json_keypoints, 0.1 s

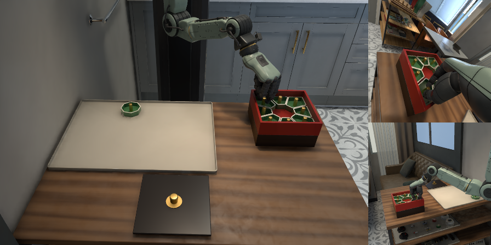R 395 380 95, 5 4 -100, 67 74 7, 1, tips 20 42 149, 22 71 151, 8 54 76, -13 51 67. Camera 1348 238 707, -78 -12 -62, -15 99 0
{"arm": {"points": [388.9, 374.8, 214.5, 387.7, 372.2, 94.1, 402.0, 388.0, 95.5], "thumb": [19.6, 41.7, 149.1], "index": [21.6, 70.8, 150.6], "middle": [8.3, 53.8, 75.8], "ring": [-13.4, 51.4, 67.4]}}

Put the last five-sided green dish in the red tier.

{"arm": {"points": [388.7, 375.0, 214.4, 386.0, 370.7, 93.9, 403.2, 389.9, 95.6], "thumb": [19.5, 38.0, 149.0], "index": [21.7, 74.3, 150.3], "middle": [8.3, 52.9, 76.3], "ring": [-13.3, 51.0, 67.6]}}
